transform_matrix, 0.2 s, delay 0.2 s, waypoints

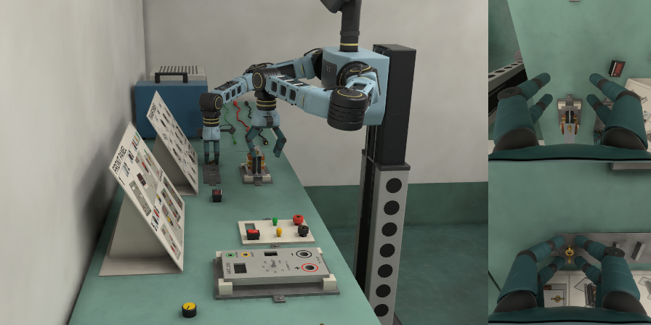R 514 -127 22, 0 0 -100, 0 100 0, 13, tips 19 -15 131, 19 15 131, -19 15 131, -19 -15 131. L 363 236 161, 0 0 -100, 100 -1 0, 55, tips 19 36 131, 19 -35 131, -19 -35 131, -19 36 131. Base. Camera 581 1778 635, -9 -95 -31, -100 10 1
right matrix: -1.000 0.005 0.000 0.514 0.005 1.000 -0.005 -0.127 0.000 -0.005 -1.000 0.022; gripper: 0.013; thumb: 0.019 -0.015 0.131; index: 0.019 0.015 0.131; middle: -0.019 0.015 0.131; ring: -0.019 -0.015 0.131
left matrix: 0.007 1.000 0.003 0.363 1.000 -0.007 0.001 0.236 0.001 0.003 -1.000 0.161; gripper: 0.055; thumb: 0.019 0.036 0.131; index: 0.019 -0.035 0.131; middle: -0.019 -0.035 0.131; ring: -0.019 0.036 0.131
base: 0.000 0.000 0.000

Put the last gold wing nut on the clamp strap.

right matrix: -1.000 0.008 0.006 0.514 0.008 1.000 -0.005 -0.127 -0.006 -0.005 -1.000 0.023; gripper: 0.000; thumb: 0.019 -0.008 0.131; index: 0.019 0.007 0.131; middle: -0.019 0.008 0.131; ring: -0.019 -0.010 0.131
left matrix: 0.006 1.000 0.009 0.363 1.000 -0.006 0.000 0.236 0.001 0.009 -1.000 0.161; gripper: 0.056; index: 0.019 -0.036 0.131; middle: -0.019 -0.036 0.131
